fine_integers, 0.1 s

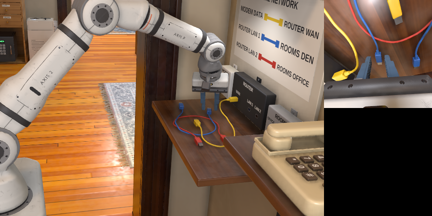R 719 176 891, 20 24 -95, -88 47 -6, 30. Camera 154 -910 1370, 32 87 -38, 94 -32 5
71883,17571,89123,-14665,24261,1527,2991

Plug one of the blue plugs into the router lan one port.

72020,17780,88117,-14678,24281,1428,2991
